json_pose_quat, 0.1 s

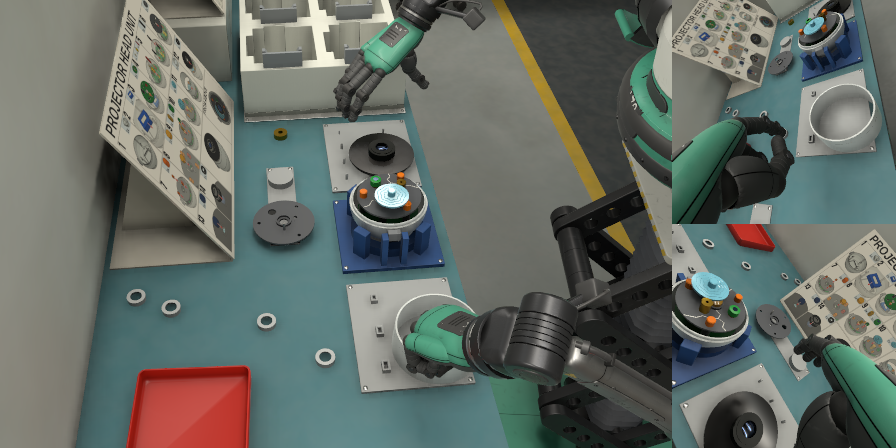R 459 -169 933, 0 0 -100, 78 62 0, 96, tips 15 -31 112, 21 124 112, 4 125 113, -13 125 109, -29 119 90. L 394 373 951, 1 0 -100, -61 79 0, 0, tips 33 -78 94, 29 -110 121, 5 -40 64, -10 -37 59, -22 -37 54. Base. Camera 502 860 1672, 3 -71 -71, -100 -4 0
{"right": {"position": [0.459, -0.169, 0.933], "rotation": [0.000, 0.435, 0.900, 0.003], "gripper": 0.096, "thumb": [0.015, -0.031, 0.112], "index": [0.021, 0.124, 0.112], "middle": [0.004, 0.125, 0.113], "ring": [-0.013, 0.125, 0.109], "little": [-0.029, 0.119, 0.090]}, "left": {"position": [0.394, 0.373, 0.951], "rotation": [0.003, -0.325, 0.946, 0.000], "gripper": 0.000, "thumb": [0.033, -0.078, 0.094], "index": [0.029, -0.110, 0.121], "middle": [0.005, -0.040, 0.064], "ring": [-0.010, -0.037, 0.059], "little": [-0.022, -0.037, 0.054]}, "base": [0.000, 0.000, 0.000]}

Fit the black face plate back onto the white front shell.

{"right": {"position": [0.461, -0.182, 0.890], "rotation": [0.000, 0.435, 0.900, 0.000], "little": [-0.029, 0.120, 0.089]}, "left": {"thumb": [0.032, -0.078, 0.094], "middle": [0.006, -0.040, 0.065], "ring": [-0.010, -0.038, 0.058]}}
